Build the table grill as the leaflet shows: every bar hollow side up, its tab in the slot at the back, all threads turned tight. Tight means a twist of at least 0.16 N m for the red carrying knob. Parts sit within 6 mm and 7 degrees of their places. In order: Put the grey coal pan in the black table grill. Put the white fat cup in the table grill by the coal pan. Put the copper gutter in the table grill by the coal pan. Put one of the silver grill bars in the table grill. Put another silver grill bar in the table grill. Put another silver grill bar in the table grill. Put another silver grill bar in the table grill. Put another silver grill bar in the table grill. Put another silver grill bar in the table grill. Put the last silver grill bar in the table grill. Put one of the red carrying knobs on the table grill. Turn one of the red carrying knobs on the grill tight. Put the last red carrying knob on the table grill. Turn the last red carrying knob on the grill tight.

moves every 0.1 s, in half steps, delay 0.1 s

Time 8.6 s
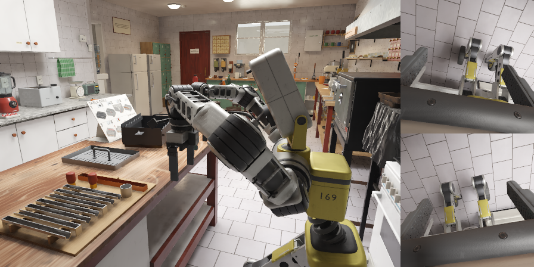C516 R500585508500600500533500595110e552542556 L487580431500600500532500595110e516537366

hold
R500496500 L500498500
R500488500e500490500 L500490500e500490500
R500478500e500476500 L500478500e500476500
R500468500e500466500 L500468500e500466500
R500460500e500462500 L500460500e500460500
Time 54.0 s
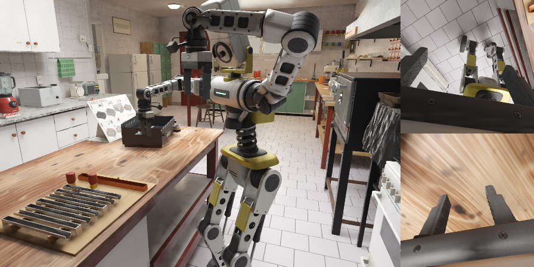C516 R425598588499600500568501427053e462536645 L497529456500600500452500588110e565486434

R468510375498474499500e406498408
R468510375500474500500
R467508372499474502500
R467508372499476502500
R466508374499476502500
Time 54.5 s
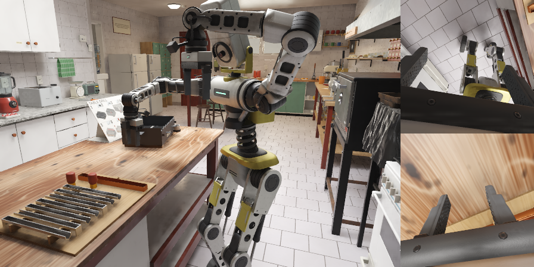C516 R417601553500600500584500445053e441537617 L497529456500600500452500588110e565485434

R468512375499474502500
R468516375500474500500
R473530397500480500500
R484552435497488501500
R491552472497494501500
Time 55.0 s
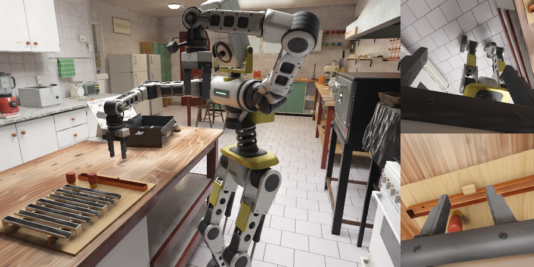C516 R409607522500600501593500464053e435542587 L497529456500600500452500588110e565485434

R494528493
hold
hold
hold
R495522502501500503500
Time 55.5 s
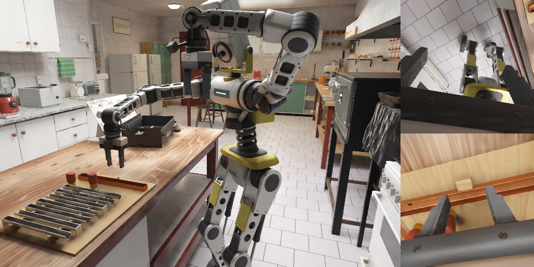C516 R408612520500600500594500465053e435543586 L497529456500600500452500588110e565485434

R492546503501498503500
R493554501
R496550500
R497546501
R500540500
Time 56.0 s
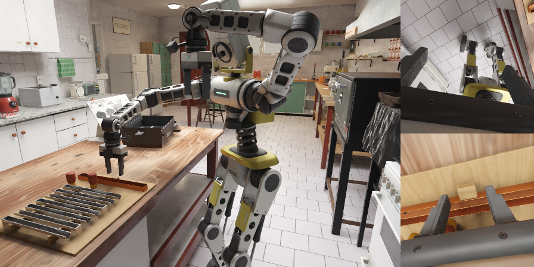C516 R407624520499600500594501466053e436550583 L497529456500600500452500588110e565485433

R500522500
R500508500500500500460
R500500500499500502460
R500500500499500502467
hold
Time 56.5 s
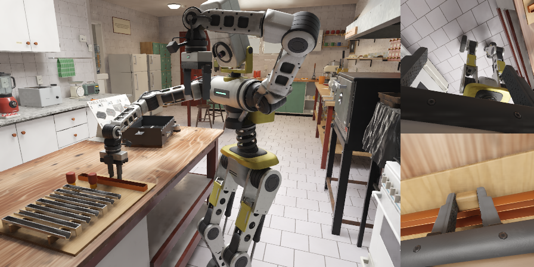C516 R407628520499600500594501466030e436551583 L497529456500600500452500588110e565485433

R499492502
R499462502e493472506
R500426504500502500500
R511408529500508500500
R521414565500516500500
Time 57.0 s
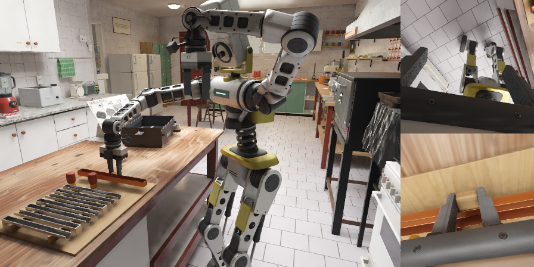C516 R407618522498600500594502465030e435543588 L497529456500600500452500588110e565486434

R531438596498522499500
R537462614499528497500
R542474623501530498500
R542476623501530498500
R540476622500530500500
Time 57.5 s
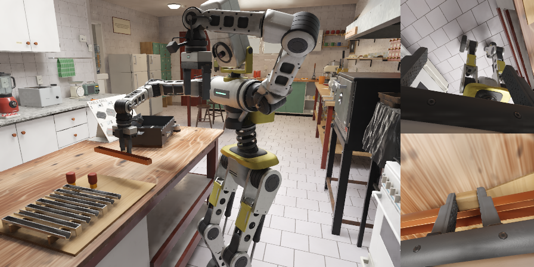C516 R416604550498600500583502444030e442537620 L497529456500600500452500588110e565486434

R539476624500530500500
R541476625500528500500
R542476623501528498500
R540476622501530498500
R539476624500530500500
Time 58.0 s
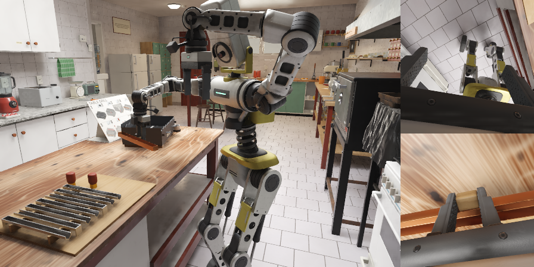C516 R427598583498600500565501424030e465536648 L497529456500600500452500588110e565486434

R541476625500530500500
R540476622500530500500e624504551
R540476622500530500500e622510537
R540476622500530500500e620508527
R539476624500530500500e609506513
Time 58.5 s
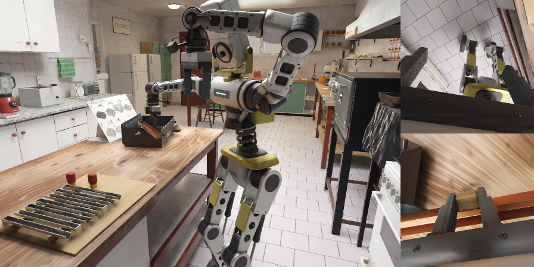C516 R438592616498600500541501409030e499537661 L497529456500600500452500588110e565486434

R539474624501528498500e597508505
R540474622500528500500e589506497
R540476622500530500500e578500494
R540476622500530500500e563496492
R540476622500530500500e548502491
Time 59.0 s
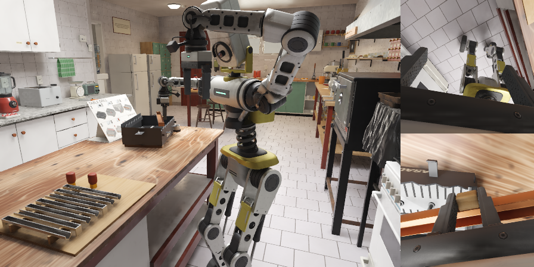C516 R448585649499600500515500401030e522538660 L497529456500600500452500588110e565486434

R538478623502530501500e536496493
R538492619502528501500e522496495
R530536593501522498500e518508495
R519580564503514499500e511520496
R509592533502508501500e503526497
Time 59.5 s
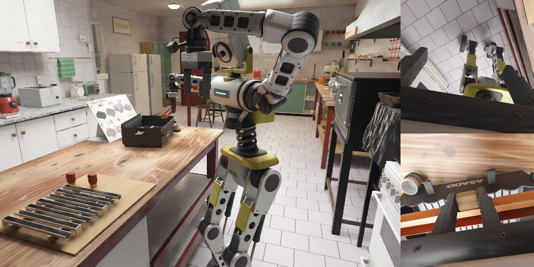C516 R458588678499600499490499400030e528540659 L497529456500600500452500588110e565486433

R502578510e501522498
R498546499e498514499
hold
hold
hold
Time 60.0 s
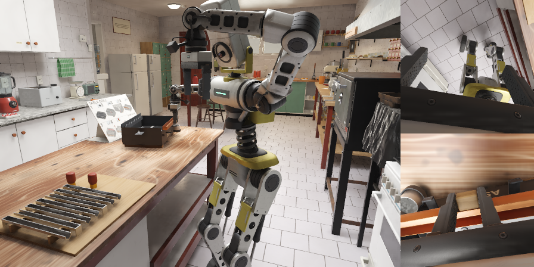C516 R459602681499600500488500401030e528543659 L497529456500600500452500588110e565485434

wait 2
R501512498503498499500
R500526496
R499528497501500498500
R498524499
R500522500
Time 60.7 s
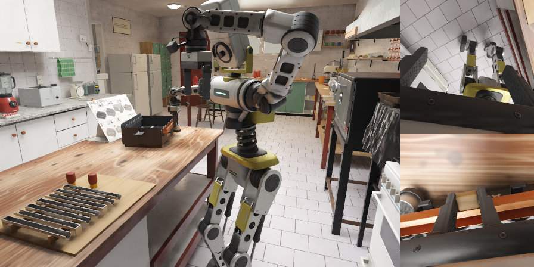C516 R459607681500600501489501401030e527544659 L497529456500600500452500588110e565486434

R501520498
R501512498
R500504500
hold
hold
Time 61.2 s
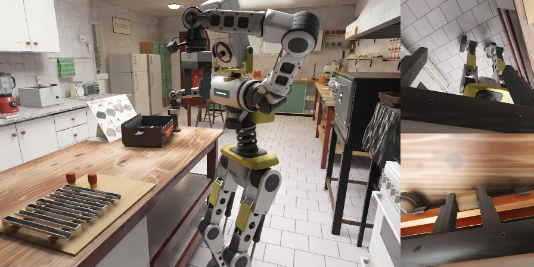C516 R459610680500600501489501401030e527544659 L497529456500600500452500588110e565485434

R500502500501500498510
hold
hold
hold
R500478500e503502499
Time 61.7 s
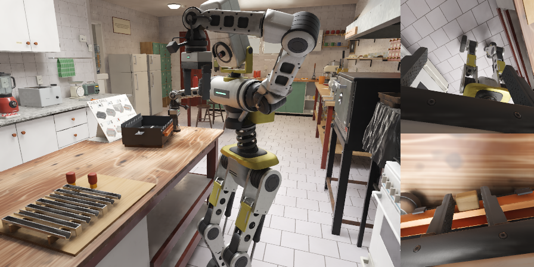C516 R459611680501600501489501401040e527544659 L497529456500600500452500588110e565486434

R500442500
R484422486500506500500
R456426457500518500500
R427450433500530500500e448492511
R413482418500538500500e429504511
